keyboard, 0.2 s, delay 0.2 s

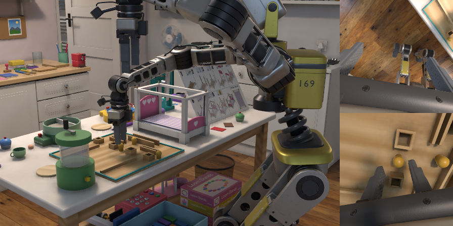R -182 524 1495, 0 100 0, 30 0 95, 42. L -102 179 1106, 0 100 0, 11 0 99, 110. Base. Camera 580, 0 27 96, 100 0 0

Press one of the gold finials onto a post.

R> f12 w3
